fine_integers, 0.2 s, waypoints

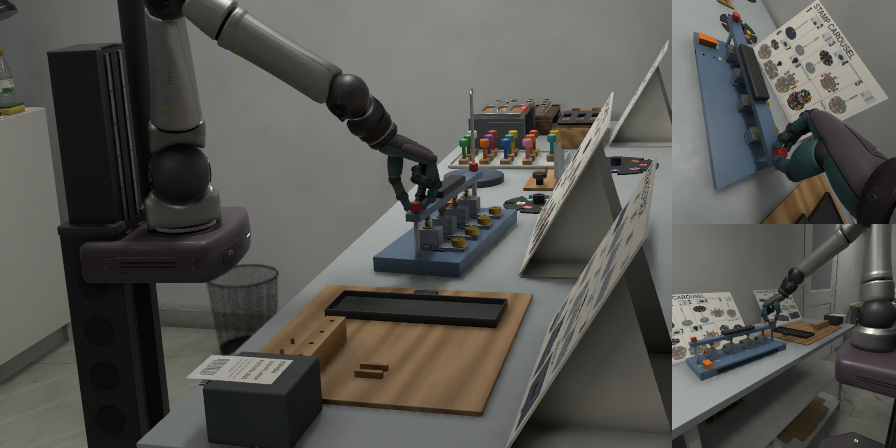R 499 -3 131, 5 -2 -100, 86 52 3, 9, tips 15 32 124, 24 54 125, 6 58 125, -10 43 56, -22 42 51. Base. Camera 717 -1793 568, -19 95 -25, 98 18 -6
49924,-319,13103,15169,26867,106,926,1455,3193,12384,2368,5421,12536,587,5817,12500,-986,4268,5568,-2215,4197,5091,0,0,0

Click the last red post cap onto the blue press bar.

49826,-321,11895,15176,26902,77,0,1755,5993,11284,2068,4221,12036,487,4317,11800,-979,4199,5618,-2168,4168,5130,9,3,-3
